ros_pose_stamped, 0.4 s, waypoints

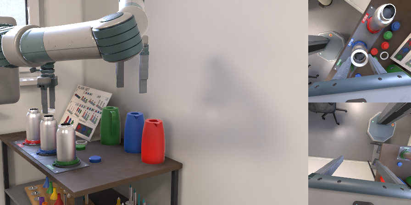R 397 -389 446, 0 0 -100, 0 100 0, 128. L 392 378 230, 0 0 -100, 72 69 0, 67. Base. Camera -243 -1421 626, 57 80 -19, 82 -58 2
right_pose: {position: {x: 0.3967, y: -0.3890, z: 0.4462}, orientation: {x: 0.000, y: -1.000, z: 0.002, w: 0.001}}
right_gripper: {position: 0.1280}
left_pose: {position: {x: 0.3921, y: 0.3785, z: 0.2296}, orientation: {x: -0.392, y: -0.920, z: 0.001, w: 0.000}}
left_gripper: {position: 0.0665}
base: {forward: 0.0000, left: 0.0000, turn_left: 0.000}

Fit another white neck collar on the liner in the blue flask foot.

right_pose: {position: {x: 0.3973, y: -0.3897, z: 0.4455}, orientation: {x: 0.000, y: -1.000, z: 0.000, w: 0.000}}
left_pose: {position: {x: 0.3907, y: 0.3798, z: 0.2269}, orientation: {x: -0.389, y: -0.921, z: 0.000, w: 0.000}}
left_gripper: {position: 0.0565}
base: {forward: 0.0000, left: -0.0003, turn_left: 0.000}
